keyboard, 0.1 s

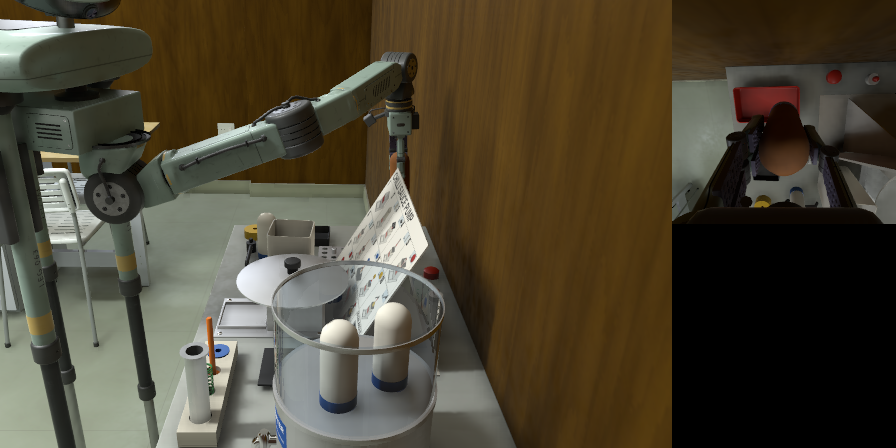R 166 436 1385, 7 100 3, -1 3 -100, 47. Base. Camera 670, 1 39 92, 100 -2 0

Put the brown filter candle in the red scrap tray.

> d1 f18 w1 j1 x9
